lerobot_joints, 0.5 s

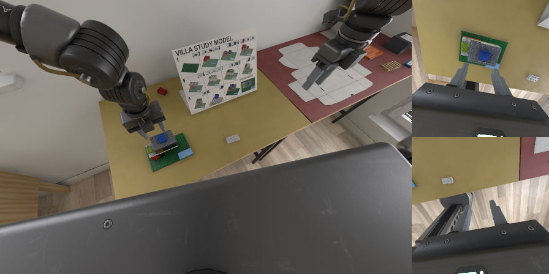R joints 148 59 -131 128 -83 28 -43, 382 -407 314, 0 1 -100, 24 -97 -1, 42. L joints 116 13 -117 129 -59 7 -144, 392 113 182, 1 -1 -100, 23 -97 1, 52. Torso joints 745. Camera 112 -14 621, 45 -10 -89, -21 -98 0
{"right_j1.pos": 147.6, "right_j2.pos": 58.8, "right_j3.pos": -130.5, "right_j4.pos": 128.0, "right_j5.pos": -82.5, "right_j6.pos": 28.3, "right_j7.pos": -43.1, "right_grip.pos": 38, "left_j1.pos": 116.0, "left_j2.pos": 13.2, "left_j3.pos": -116.8, "left_j4.pos": 129.3, "left_j5.pos": -58.5, "left_j6.pos": 7.0, "left_j7.pos": -144.3, "left_grip.pos": 48, "t1.pos": 745.4}

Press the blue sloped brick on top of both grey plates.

{"right_j1.pos": 147.6, "right_j2.pos": 58.8, "right_j3.pos": -130.5, "right_j4.pos": 127.9, "right_j5.pos": -82.5, "right_j6.pos": 28.3, "right_j7.pos": -43.1, "right_grip.pos": 38, "left_j1.pos": 122.0, "left_j2.pos": 15.5, "left_j3.pos": -112.6, "left_j4.pos": 134.3, "left_j5.pos": -59.1, "left_j6.pos": 13.1, "left_j7.pos": -140.2, "left_grip.pos": 100, "t1.pos": 745.3}
